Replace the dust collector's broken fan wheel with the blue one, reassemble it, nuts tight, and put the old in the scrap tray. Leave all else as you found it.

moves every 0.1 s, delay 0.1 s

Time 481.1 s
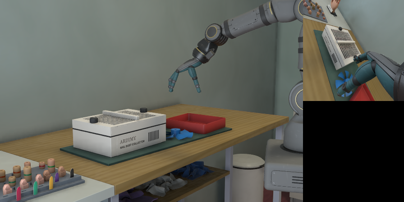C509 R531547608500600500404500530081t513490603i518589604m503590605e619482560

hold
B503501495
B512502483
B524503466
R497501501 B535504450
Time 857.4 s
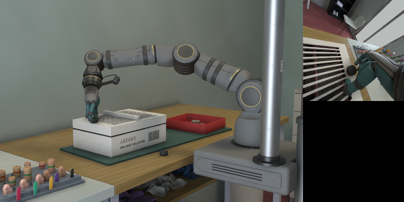C509 R454570583500600500491500400029t513510592i513566591m505536562e531520603

Rt500503499
Rt501511498i502490497m500500498
Rt500502499i500497499m499500500
Rt500509498i501491497m500500498
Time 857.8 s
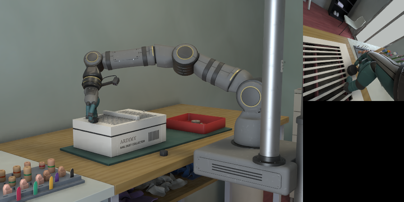C509 R454570583500600500492500400022t513515590i514563591m505536562e530521603

Rt500497501i500499502m500500501
Rt501501501i500497502
R501499500500501500500t501501501i499502502
hold
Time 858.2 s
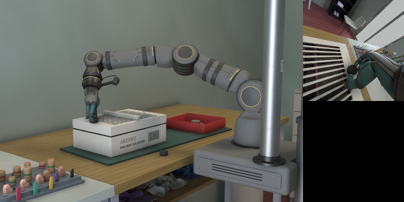C509 R454570583500600500492500400016t514518590i514558591m505536562e530521603

R501499501500500500500t501504500i500502500
Rt500502500i500499500
Rt501508497i502491496m500500499
R500500500t501516493i503483492m500500497
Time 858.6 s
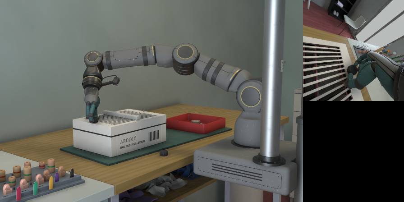C509 R454570583500600500492500400014t514521591i514559592m505536562e531521603

Rt502521489i504480488
Ri504481490m500500497
Rt503522489i504480489m500500497
hold
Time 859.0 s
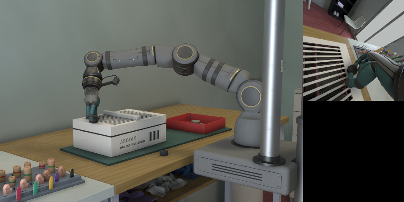C509 R454570583500600500492500400011t514523590i515556591m505537559e530521603

Rm500500497
hold
hold
R501500500500507500500t502521488m500500498
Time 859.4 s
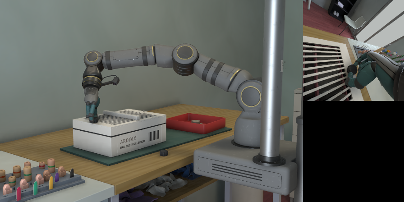C509 R454570583500600500492500400010t515523591i515556591m505537556e530521603

R501500500500514500500
R501500500500524500500
R501500500500531500500i504480488m500501498
R501500500500536500500
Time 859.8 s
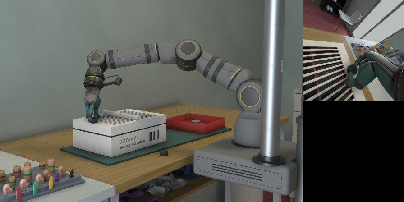C509 R454570583500600500477500403011t515523591i515556591m505537554e533517604

R501500500500538500500
R501500500500539500500
R501500500500539500500
R501500500500539500500
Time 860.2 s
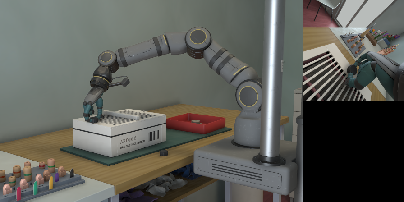C509 R454570583500600500442500418011t515523591i514556591m505538553e542507605

R501500500500539500500
R501500499500539500500
R500500499500539500500
R500500499500539500500
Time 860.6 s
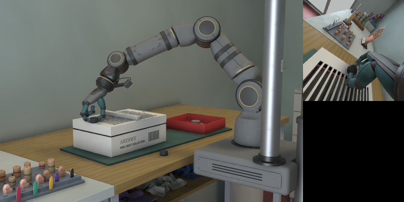C509 R454570583501600500415501448011t514523591i514556591m505538553e548498600

R500501499500539500500
R500501499500539501500
R500501499500539501500
R500500499500539501500
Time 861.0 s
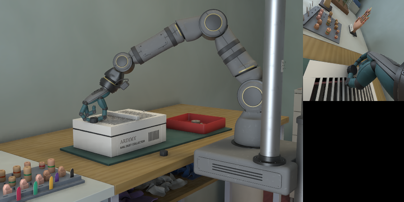C509 R454570583501600500401501486011t514523591i514556591m505538553e551493590

R500500499500539500500
R500500499500539500500
R500500499500539500500
R499500499501539500500
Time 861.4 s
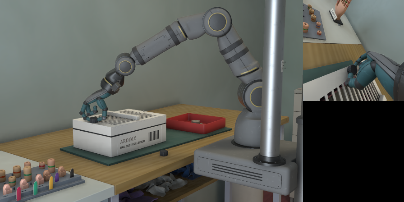C509 R454570583501600499403501526011t514523591i514556591m505538553e552491577

R499500499501539501500
R499500499501539501500
R499500499501539501500
R499500499501539500500
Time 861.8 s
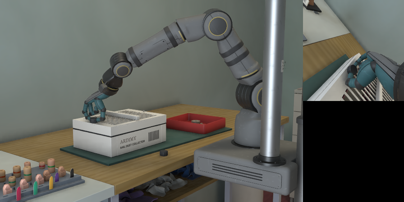C509 R455570583500600499421501561011t514523591i514556591m505538553e550493567

R499500499501537500500
R499500499501528500500
hold
hold
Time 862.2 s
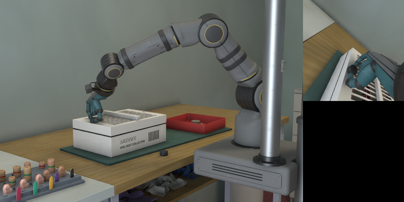C509 R455570583500600500447500585011t514523591i514556591m505538553e545497561

hold
hold
hold
R500500501
hold
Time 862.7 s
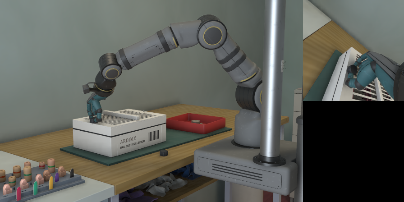C509 R455570583500600500451500587011t514523591i514556591m505538553e544498560

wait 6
Rt503521489i504481489
R499500500t502511496i502490496
R498500499500501500500t500499500i500499500
Ri500501500
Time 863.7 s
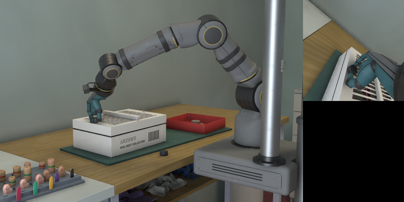C509 R455570583500600500451500587011t514523591i514556592m505538553e545498560

R498500499499500500500t500498500i500502500
Rt500498500i500502500
Rt500496500i500503500
Rt499492500i499508500m500499504
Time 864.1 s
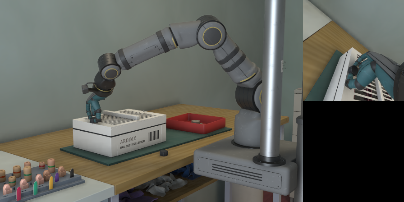C509 R454570582500600500451500587015t514520591i514558592m505538553e544499560

R501499502500499500500m500498506
R501499502500492500500m500499507
R501499502500484500500m500500505
R500499501500472500500m500501504
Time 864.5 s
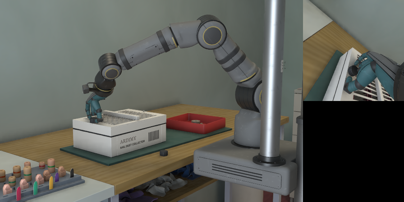C509 R454570583500600500448500585025t513513591i513566592m505536559e544498560

R500500501500463500500
R500500501500455500500
R500500501500451500500m500500501
R500499501500448500500
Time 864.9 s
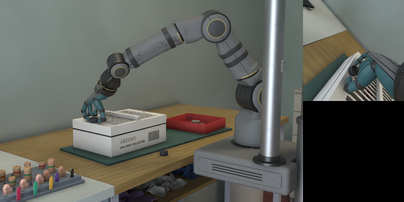C509 R454571583501600500420501560026t513513591i513566592m505537562e548494565

R500499501500447501500
R500498502500446501500
R500498502500446501500
R499498502499446501500
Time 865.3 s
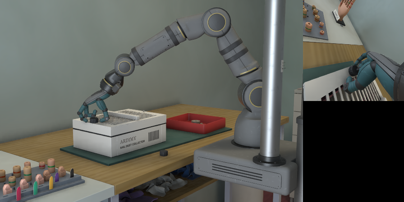C509 R454571583502600500401501510026t513513591i513566592m505537562e551491578

R499497501499446501500
R499497501498445501500
R499496501498445501500
R499497501498445501500
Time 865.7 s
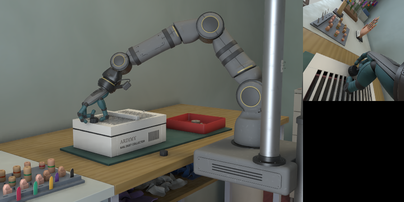C509 R454571583501600502410502456026t513513591i513566592m505537562e550495594

R499498501498446501500
R500499501498446501500
R501500502499449500500
R501500502499462500500
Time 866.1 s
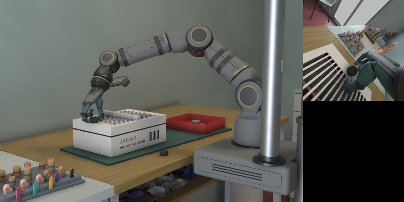C509 R454570582500600500448500414026t513513591i513566592m505537562e542506605

R501500502500477500500
hold
hold
hold
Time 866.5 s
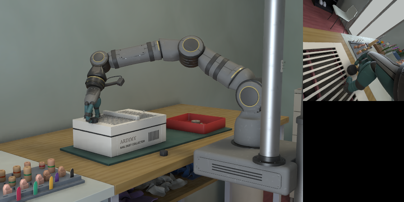C509 R454570583500600500473500404026t513513591i513566592m505537562e536514605

hold
R501500500t501503500i500497500
R501500500500501500500t501505500i500495500
Ri501495500
R501499501500500500500i501495500
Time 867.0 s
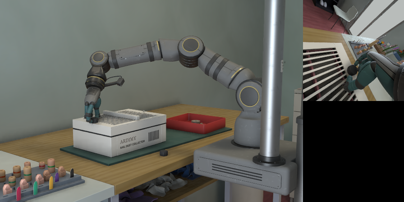C509 R454570583500600500473500404021t513516591i513563592m505537562e536515605

Ri501495500
Rt500501500i500495500
Rt500502500i500495500
Rt501504500i501495500
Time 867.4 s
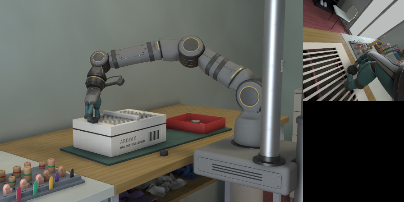C509 R454570583500600500473500404016t514518591i514557592m505537562e536514605

Rt501504500i500500499
Rt501504499i500501499
Rt500507497i501491496m500500499
Rt501514493i503482491m500500497
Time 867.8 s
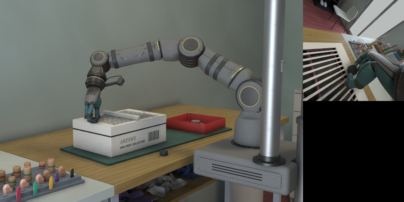C509 R454570583500600500473500404012t514522591i514557592m505537562e536514605

Rt502520490i505477486
Ri504478487m500500497
Rt503522489m500500497
Ri504478486
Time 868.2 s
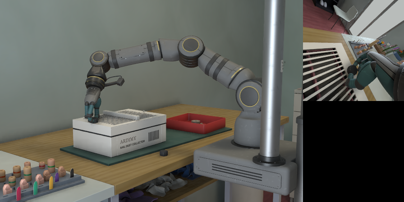C509 R454570583500600500473500404011t513522591i515555592m505537559e536514605

Rm500500497
hold
R500500501499501500500
R500500501499507500500m500500498
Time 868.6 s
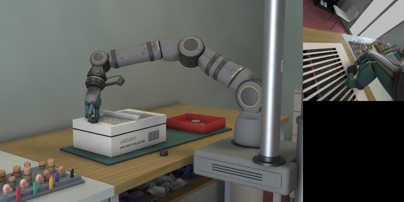C509 R454570583500600500473500404011t514522591i514555592m505537556e536514605

R500500501500514500500
R500500501500523500500
R500500501500531500500m500501498
R501500501500536500500
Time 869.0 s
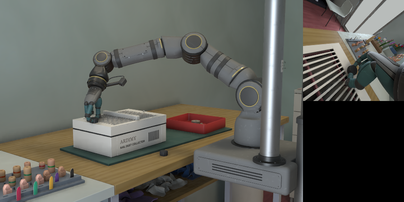C509 R454570583500600500459500409011t514522591i514555592m505537554e538512606

R501500501500538500500
R501500501500538500500
R501500500499539500500
R501500500500539500500
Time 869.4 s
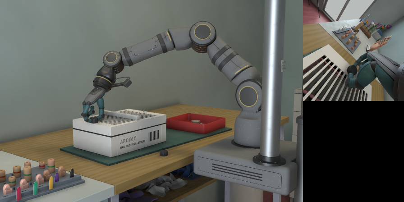C509 R454570583500600500428501431011t514522591i514555592m505538553e545502603

R501500500500539500500
R501500500500539500500
R501500500500538500500
R501500500500538500500
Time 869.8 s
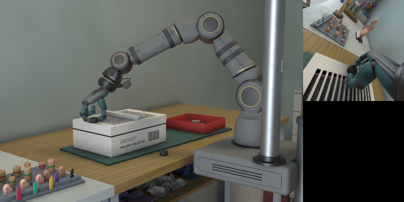C509 R454570583501600500406501466011t514522591i514555592m505538553e550495595

R500500500500538500500
R500500500500539501500
R500500499500539501500
R500500499500539501500
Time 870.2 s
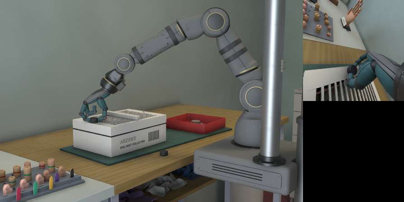C509 R454570583501600500400501505011t513522591i514555592m505538553e552491583

R500500499500539500500
R500500499500539500500
R500500500501539500500
R500500500501539500500
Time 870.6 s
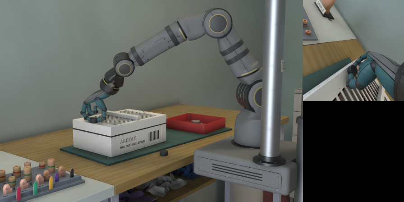C509 R454570583500600499410501544011t512523591i515555592m505538553e551491572

R500500500502539500500
R500500500501540500500
R500500500501538500500
R501500500501529500500
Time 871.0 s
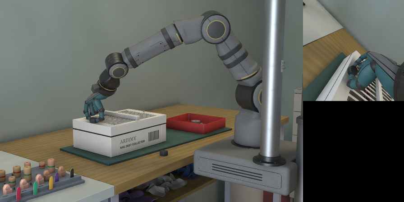C509 R454570583500600499435500576011t510523591i515555592m505538553e548495564

Rt508521488
R501500500
hold
hold
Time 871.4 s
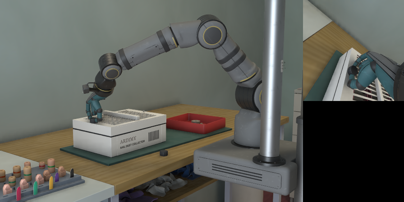C509 R454570583499600500450500587011t509523591i515555592m505538553e545498560

hold
Rt507517492i503482490
R501500500500501499500t503506498i501493498
Rt500499500i500501500
Rt500498500
Rt500498500i500502500
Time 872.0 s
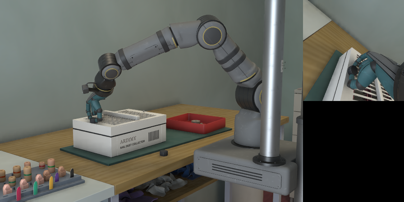C509 R454570583500600500451500587012t509522591i515556593m505538553e544498560

R500499501500500500500t500497500i500502500
Rt500495500i499506500m500500502
Rt502494500i498508499m500499505
R500493501t503496500i499505499m500498506
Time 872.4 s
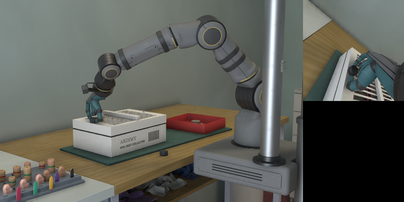C509 R454570583500600500451500587019t509518591i515561593m505538554e544499560

R500487501t503498500i499502499m500499506
R500481501m500500505
R501479501t502500500
R501481501
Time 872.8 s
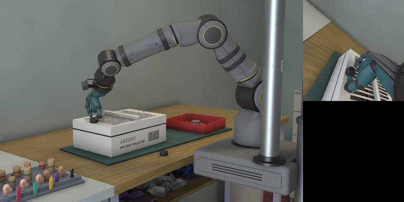C509 R454567583500600500451500587023t512515591i513564592m505536561e545498560

R501485501m500500501
R500490501
hold
hold
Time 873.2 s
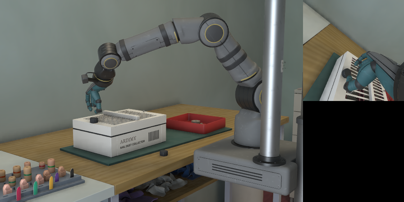C509 R454562583500600500451500587023t513515591i513564592m505536562e546497561

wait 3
Rt500499502i499502504
Rt501492510i499510511
Rt502483513i499519512
Rt500479509i501521507
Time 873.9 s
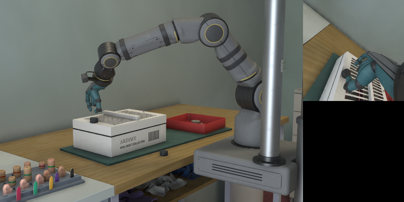C509 R454562583500600500451500587026t514513594i512568597m505536562e546497561

Rt499482503i501513502
Rt498490500i501505500
Rt499495499i500501500
hold
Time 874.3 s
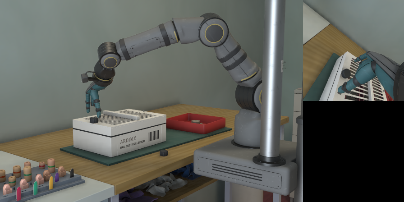C509 R454562583500600500451500587059t513490604i513589604m505536562e546497561

Rt500506501i500498501
R501498501500498500500t500512501i500492501
R501497501500496500500t500516501i500489501
R502497501500493500500t500513500i500488500
R502497501499492500500t500505500i500488500
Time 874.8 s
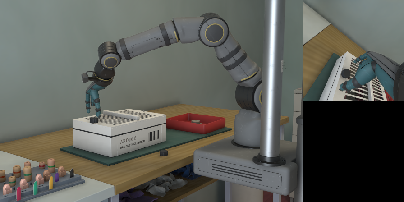C509 R454562583500600500450500586045t513501605i513581605m505536562e546496561

R503498501499491500500t500505500i500494500
R502498501500491500500t500504500i500499500
R503499501500491500500t500516499i500490500m500500499
R502499501500491500500t500501500i500497500m500500501
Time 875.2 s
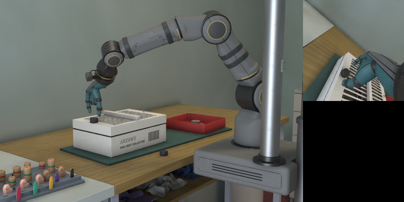C509 R455561583500600500443500582033t513508605i513571605m505536562e548495563

R502499501500492500500t500510499i501488499m500500499
R502498501500491500500t500494500i500503500m500500501
R503499501500490500500
R503498501500487500500
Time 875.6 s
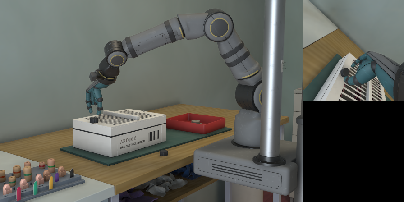C509 R455561582500600500435500576021t513516604i513563605m505536562e550493564

R504498501500483500500
R505498500500480500500
R506498500499477500500
R507498501499475500500
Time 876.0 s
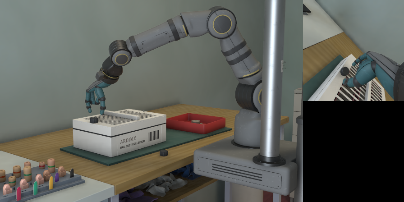C509 R456561582500600500424500565030t513510604i513569605m505536563e553491567

R507498500499473500500
R507498500500473501500
R507498500500473501500
R508498501500473501500
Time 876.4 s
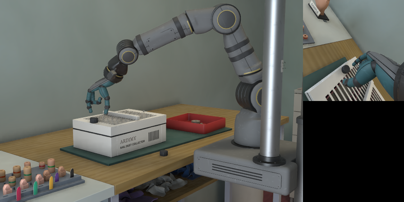C509 R458560582500600500410500543030t513510604i513569605m505536563e557488571

R508498501500473500500
R508498501500473500500
R508498500500473500500
R508498500500473500500
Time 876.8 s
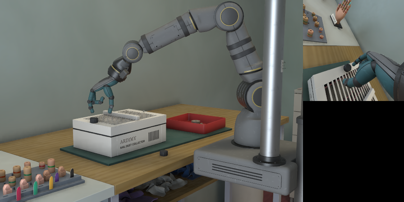C509 R461560582500600500401500516030t513510604i513569605m505536563e561486576

R509498500500473500500
R509499500500473500500
R509498500500473500500
R510499500499473500500
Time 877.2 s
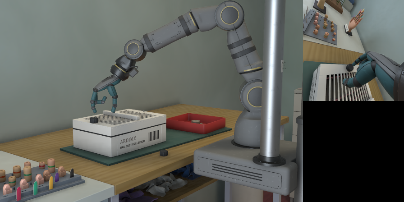C509 R463560582500600500401500489030t513510604i513569605m505536563e562486580

R510498500499473500500
R511499500499472500500
R511499500500472501500
R512499500500473501500
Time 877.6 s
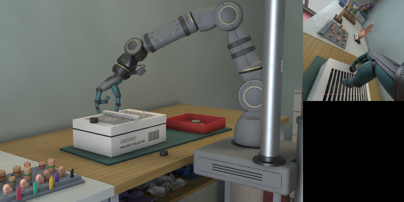C509 R466559581500600500408500462030t513510604i513569605m505536563e562486583

R513499500500473501500
R514499500500473500500
R515500500500473500500
R516500500500473500500
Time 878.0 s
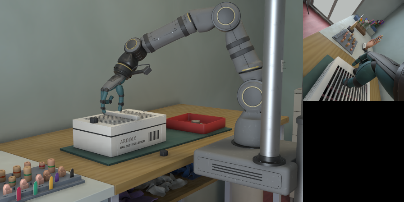C509 R470559581500600500422500437030t513510604i513569605m505536563e561487586

R518501499499473500500
R520501499499473500500
R523502499500473499500
R527503498500473500500
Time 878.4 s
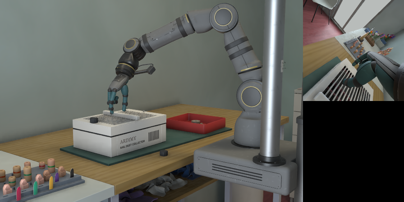C509 R475559580500600500443500418030t513510604i513569605m505536563e560488588

R536505497500473500500
R545508497500475500500
R556515496500479499500
R563522495500484499500
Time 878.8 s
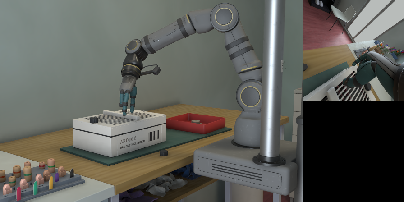C509 R484561580499600500468500405030t513510604i513569605m505536563e562487588

R564533495500490499500
R560543495
R548550496
R536553497500499499500
